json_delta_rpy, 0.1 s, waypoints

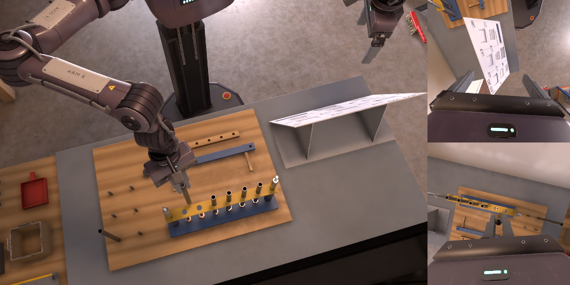R 563 -270 352, 34 4 -94, 11 -99 0, 13. L 465 298 474, 0 0 -100, -86 50 0, 110. Base. Camera 831 -284 1216, -36 15 -92, 45 89 -3

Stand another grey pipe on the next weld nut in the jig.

{"right": {"position": {"x": 24.2, "y": 21.4, "z": -6.0}, "rotation": {"roll": -0.1, "pitch": -0.2, "yaw": -0.3}, "grip": 0.00}, "left": {"position": {"x": -0.2, "y": -0.1, "z": -0.1}, "rotation": {"roll": -0.1, "pitch": 0.0, "yaw": 0.0}}, "base": {"forward": -0.4, "left": 0.3, "turn_left": 0.0}}
